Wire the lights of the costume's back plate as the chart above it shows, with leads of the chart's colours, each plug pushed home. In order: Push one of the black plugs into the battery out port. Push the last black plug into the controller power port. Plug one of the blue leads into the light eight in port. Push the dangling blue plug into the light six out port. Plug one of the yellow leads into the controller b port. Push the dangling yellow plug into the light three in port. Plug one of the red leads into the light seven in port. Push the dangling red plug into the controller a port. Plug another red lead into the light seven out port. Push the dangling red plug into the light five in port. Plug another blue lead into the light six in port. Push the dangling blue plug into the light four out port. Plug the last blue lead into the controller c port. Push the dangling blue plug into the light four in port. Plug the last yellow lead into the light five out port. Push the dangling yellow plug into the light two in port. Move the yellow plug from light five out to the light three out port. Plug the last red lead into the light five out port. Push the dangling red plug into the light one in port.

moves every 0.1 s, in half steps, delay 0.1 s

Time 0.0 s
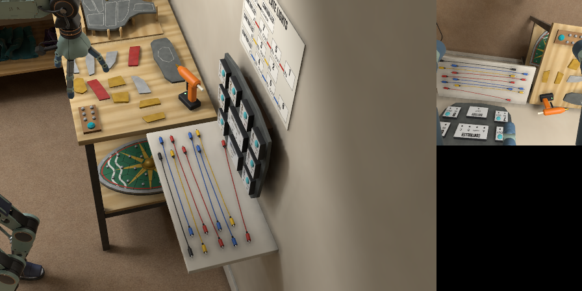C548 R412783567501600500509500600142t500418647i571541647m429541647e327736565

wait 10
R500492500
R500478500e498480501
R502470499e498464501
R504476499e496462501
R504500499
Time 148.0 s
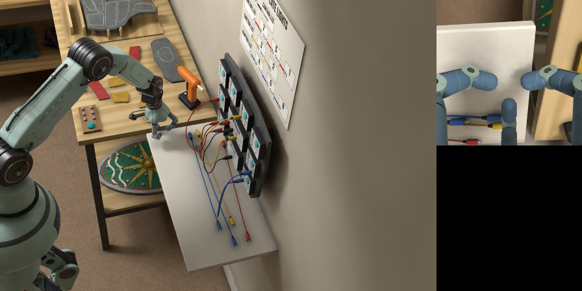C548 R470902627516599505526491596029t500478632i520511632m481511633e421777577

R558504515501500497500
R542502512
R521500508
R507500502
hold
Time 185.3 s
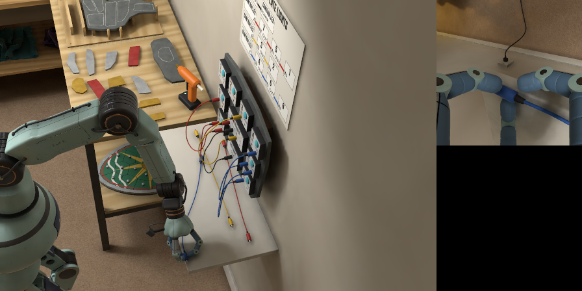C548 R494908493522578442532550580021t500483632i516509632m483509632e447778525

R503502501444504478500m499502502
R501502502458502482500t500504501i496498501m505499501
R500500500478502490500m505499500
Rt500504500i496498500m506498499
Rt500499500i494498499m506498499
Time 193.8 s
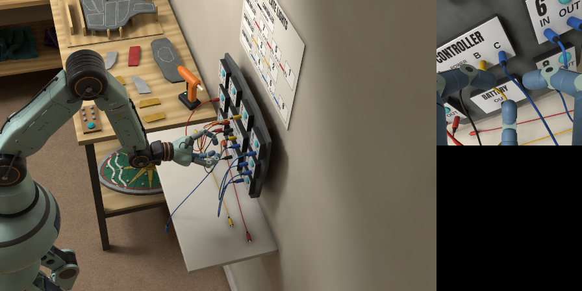C548 R515845553596520522499578437033t500476633i521512633m479513633e427754533

R439500480440482530500
R441502481440476528500
R439504482441472526500
R439510482442468523500
R443520481444466521500
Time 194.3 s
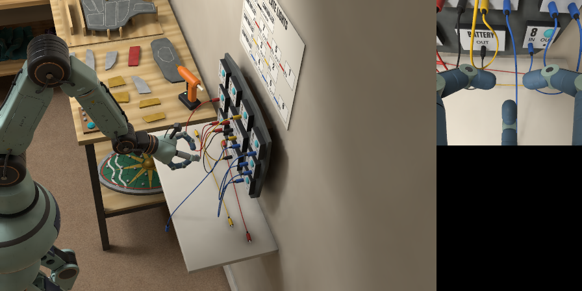C548 R497846548582553520502532405033t500476633i521512633m479513633e406738527

R449534479446462516500
R455548477445458512500
R461558477448456509500
R465562478450454508500
R472566478452454507500
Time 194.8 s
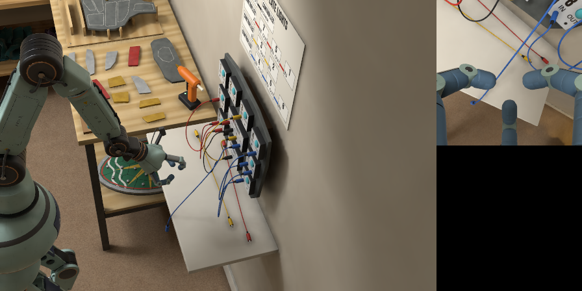C548 R484859541569571516538484409033t500476633i521512633m479513633e403736525

R476568478454452507500
R479572480456450506500
R479574480456448506500
R480576479459446503500
R481576481461444502500
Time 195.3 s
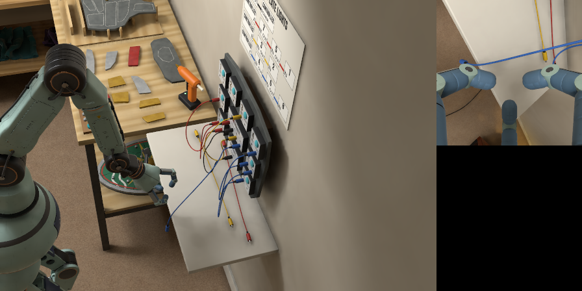C548 R477879535558581513574455450033t500476633i521512633m479513633e416744526

R481578481462442500500
R481580481463442497500
R482584483467444494500
R485584486473450494500
R489578491482466497500
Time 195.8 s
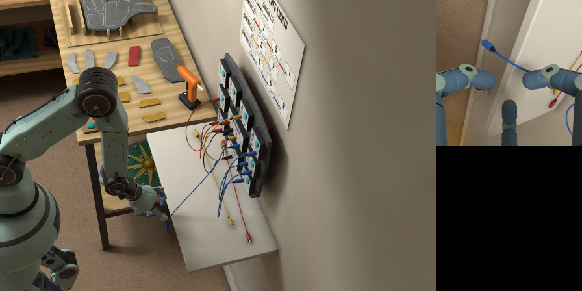C548 R472901531553584514583446510033t500476633i521512633m479513633e435760524

R495568497489482499500
R503554501
R507536502500498500500
R504518501
hold
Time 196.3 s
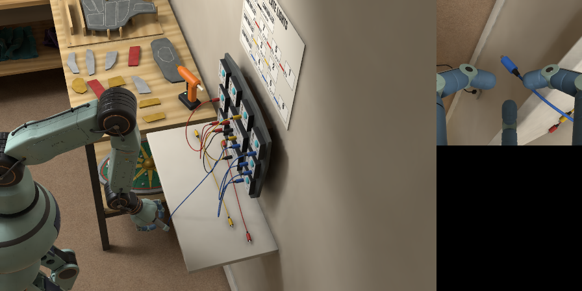C548 R473916530552584516581446525033t500476633i521512633m479513633e446776523

hold
R506512506499506492500
R515528512497510484500
R519534513496512480500
R522532510498510482500
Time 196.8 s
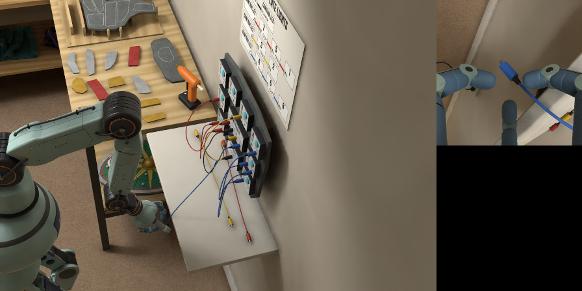C548 R475920532559580512577440521033t500476633i521512633m479513633e449782526

R519526506499506490500
R514518504499502496500
R507510502
hold
hold
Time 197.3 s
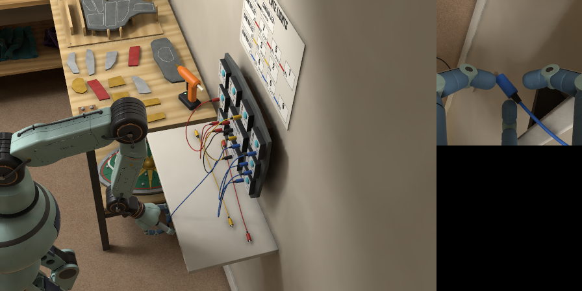C548 R479925533564576509574435519033t500476633i521512633m479513633e452792531

R500500500t500506500i495497500m504497500
hold
Rt500506500m504497500
Rt500504500i495497500m505497500
Rt500503500i495497500m505498500
Rt500503500i495497500m505498500
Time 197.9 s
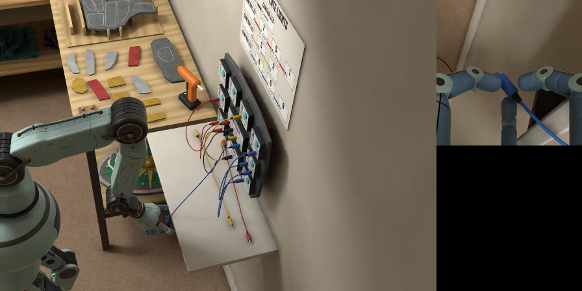C548 R479925533564576509574435519021t500482633i516509633m483510633e452792531

Rt500504500i495497500m505497500
Rt500504500m502499500
Rt500505499i499500499m500500499
Rt500502498i494497496m506497496
Rt500508493i485492487m515491488
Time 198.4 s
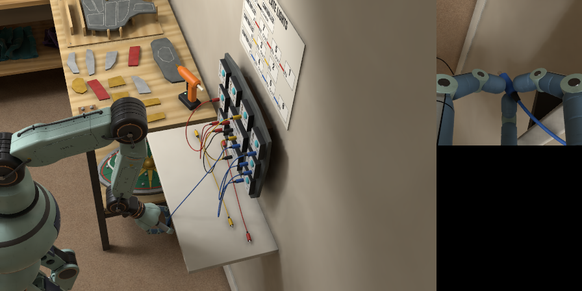C548 R479925533564576509574435519012t500487633i512506634m486508634e452792531

Rt500513489i478488480m522487481
Rt500514489i477489479m523488480
hold
hold
R489478497
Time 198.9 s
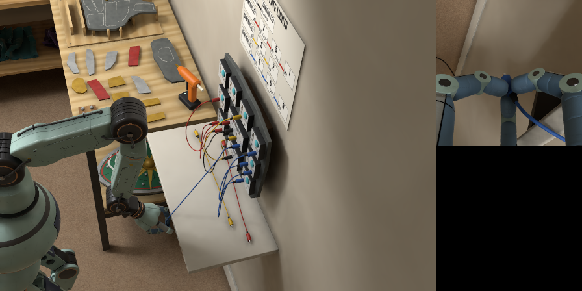C548 R479925533564576509574436519007t500490630i511505632m488506632e452792531

R478452497t500512491
R479424494499498498500
R485408494497494497500
R496400495487480498500
R509398495474464498500
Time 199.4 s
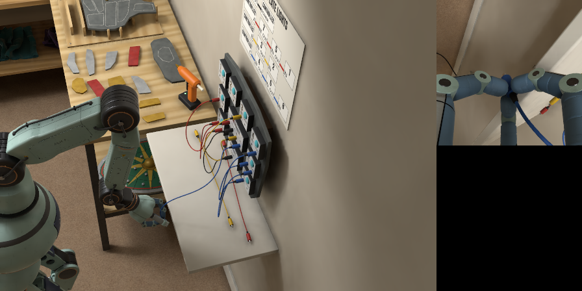C548 R475910532565576510573435521007t500490631i511505632m488506632e446777529

R517400494463452497500
R519406494459446497500i476490479m523489480
R522410495458444495500
R523410494457444491500
R523414494458446487500
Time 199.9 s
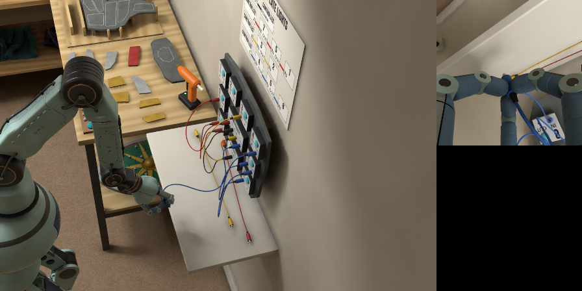C548 R478883530563577512550448569007t500490631i511505632m488506632e424750523

R525412494456446483500
R525412494455448479500
R523416494456450476500
R523416492455452473500i476491478m523490480
R525416492455454471500
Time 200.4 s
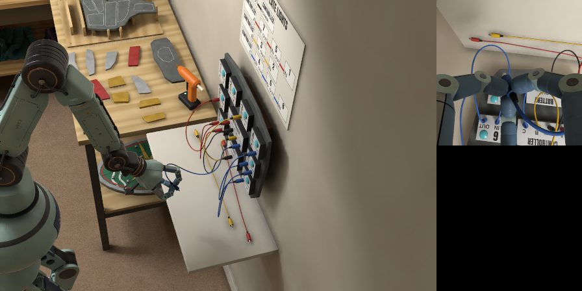C548 R485859529569571514501480598007t500490631i511505633m488506632e404737521

R525416492455454471500
R527418491452456469500
R528418491450458468500
R532424494450462470500
R541430497450462470500
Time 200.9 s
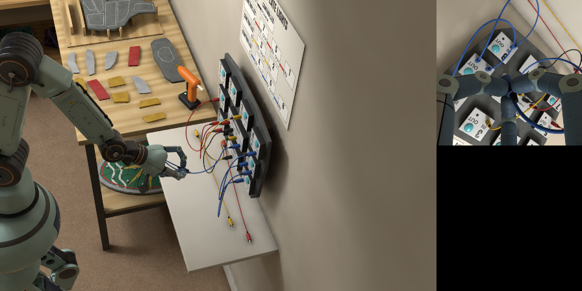C548 R492836526581557517461530587007t500490631i511505632m488506632e390731519

R553436501450462468500
R566452508450462468500t500511492i475491477m524490479
R576466513448462469500
R584482519450462470500
R585496522457464472500
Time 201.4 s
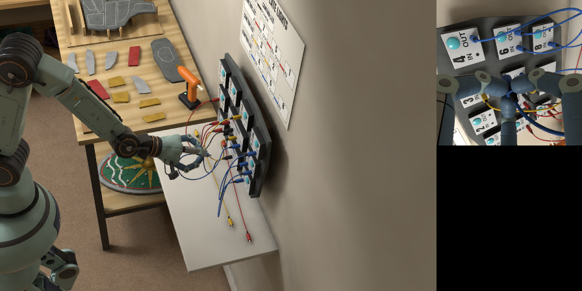C548 R507820528588542524452576544007t500490631i511505632m488506632e393732518

R581502522472474478500
R571502519484486484500
R556502515492492490500
R538502513
R519500506
